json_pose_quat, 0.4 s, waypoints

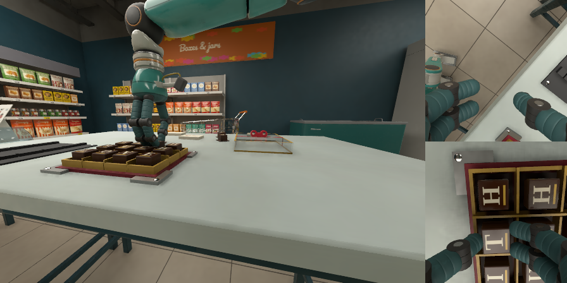R 526 71 41, -1 -3 -100, -95 33 0, 24, tips 0 -21 145, 12 21 146, -12 20 147. L 381 362 133, 0 1 -100, 97 26 0, 32, tips 0 25 145, 12 -24 147, -12 -24 146. Base. Head -8 10. Camera 185 -13 92, 98 -14 -17, -14 -99 0
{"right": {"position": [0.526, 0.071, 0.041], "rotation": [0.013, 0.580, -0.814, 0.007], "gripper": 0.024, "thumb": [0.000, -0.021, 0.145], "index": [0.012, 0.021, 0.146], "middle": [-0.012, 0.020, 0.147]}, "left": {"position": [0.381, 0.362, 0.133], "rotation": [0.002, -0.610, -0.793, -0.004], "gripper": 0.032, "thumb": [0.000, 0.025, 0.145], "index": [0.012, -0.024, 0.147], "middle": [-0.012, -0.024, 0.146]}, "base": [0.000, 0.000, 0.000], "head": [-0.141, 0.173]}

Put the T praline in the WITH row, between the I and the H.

{"right": {"position": [0.526, 0.071, 0.042], "gripper": 0.031, "thumb": [0.000, -0.024, 0.146], "index": [0.012, 0.024, 0.146], "middle": [-0.012, 0.023, 0.147]}, "left": {"index": [0.012, -0.024, 0.146]}}
